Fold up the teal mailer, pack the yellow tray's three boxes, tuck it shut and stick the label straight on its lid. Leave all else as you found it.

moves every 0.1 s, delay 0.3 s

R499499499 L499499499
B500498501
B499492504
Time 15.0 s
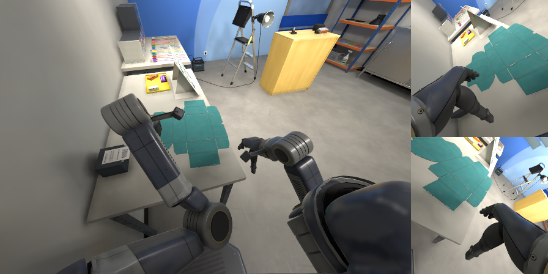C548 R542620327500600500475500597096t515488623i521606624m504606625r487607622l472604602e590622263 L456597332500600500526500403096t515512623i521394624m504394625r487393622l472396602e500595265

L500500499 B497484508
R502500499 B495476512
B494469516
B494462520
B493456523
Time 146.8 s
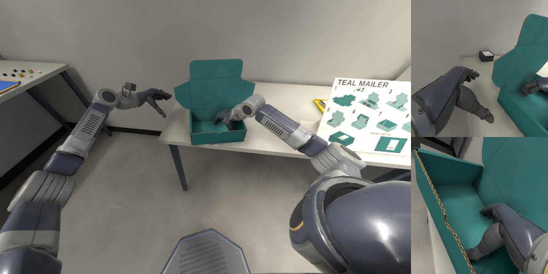C548 R522625375499600502438498579096t516491622i521606624m504607625r487606622l472605602e597589304 L453595385570571512494523403096t515513623i521394624m504393625r487394622l473397603e400588280

L529503501e505498505
L530503500
L522502497
L512501490501500501500
L506500482501501503500
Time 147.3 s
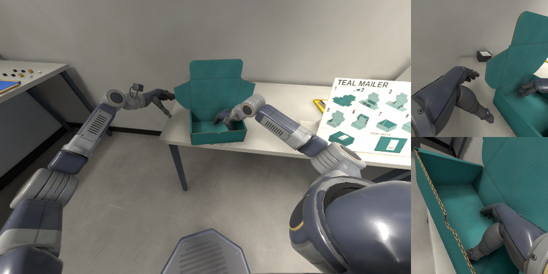C548 R521625375499600502438498579096t516491622i521606624m504607625r487606622l472605602e597589304 L462596385570571512494523403096t515513623i521394624m504393625r487394622l473397603e401588282

L502500475501502505500
L502500472502503506500
Rm500500501 L506500473503503508500e486496488
L512501476503503511500
L519500481503500511500
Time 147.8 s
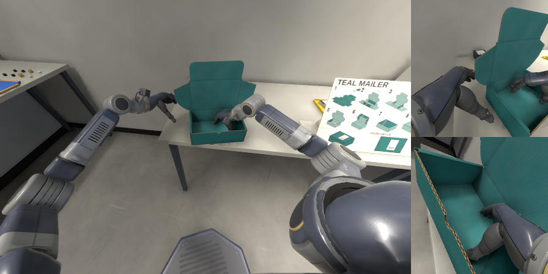C548 R522625375499600502438497579096t516491622i521606624m504607625r487606622l472605602e597589304 L465597375565575513490525404096t515512623i521394624m504393625r487394622l473397603e397590277

L524500485503497511500
L528499490503496512500i501502501
L530498496503496512500i502502501
L530498501503495512500i502502501
L529498505503495513500i503502501e522480526
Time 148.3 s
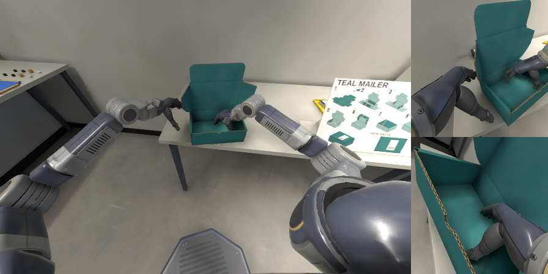C548 R522625375499600503438497579096t516491622i521606624m504606625r487606622l472605602e597589304 L473597366550585518487527405096t515513623i520393624m504393625r487394622l473397603e393585276

L527498510503496513500e526478527
L525498515502496512500e530480526
L521499519502496512500i503500500
L517499521502496512500i502498499
L511499517502497508500i502497499
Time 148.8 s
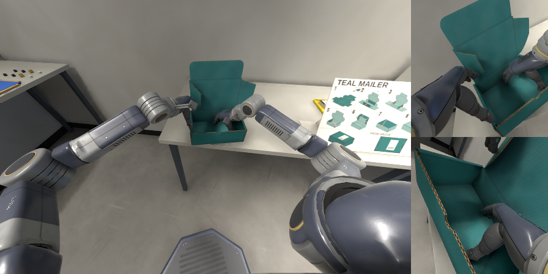C548 R522625375499600503438497579096t516491622i521606624m504607625r487606622l472605602e597589304 L487596370525593527490530405096t515513623i521397625m504393625r487394622l473397603e406574290

L506499512501498505500i501496499
L502500509m500499500
L502500506
L501500503500500501500i499498499
Lr500499499
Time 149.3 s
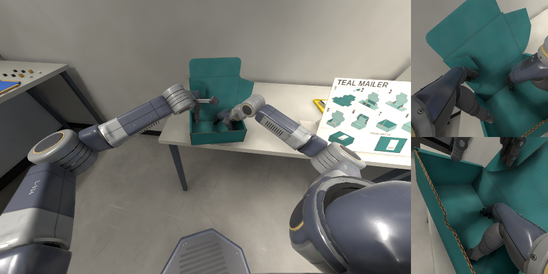C548 R521625375499600503438497579096t516491622i521606624m504607625r487606622l472605602e596589304 L492596378511595530491531405096t515512623i523395625m504395625r487394622l473397603e417569297

Li499498499m500498500
Li499498499
hold
Rm499500500 Lm500497499r501499500
Li500497499
Lm500496499
Rm499499501
